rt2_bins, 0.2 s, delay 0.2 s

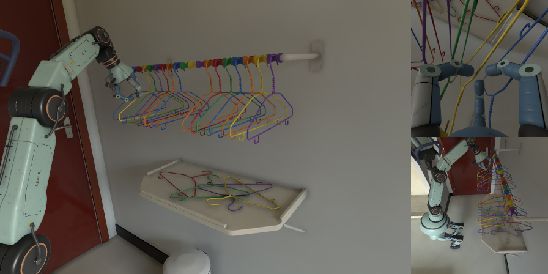R 510 147 391, 51 -7 -86, 15 99 0, 22, tips 0 -18 133, 17 9 133, -16 9 132. Base. Camera -129 -708 490, 75 60 -27, 61 -79 -7

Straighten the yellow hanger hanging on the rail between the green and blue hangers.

0 128 127 128 128 128 128 215 128 128 128 128 128 128 128 128 128 128 128 128
